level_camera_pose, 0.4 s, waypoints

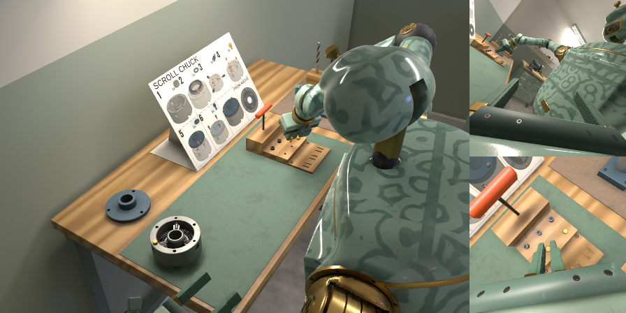R 156 826 1153, -17 87 46, 93 -1 36, 11. L -49 722 520, 73 -21 65, 51 -47 -72, 110. Base. Camera 897, -1 62 79, 100 2 0
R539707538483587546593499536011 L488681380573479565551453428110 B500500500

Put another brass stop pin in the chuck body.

R519701508473590533575498566000
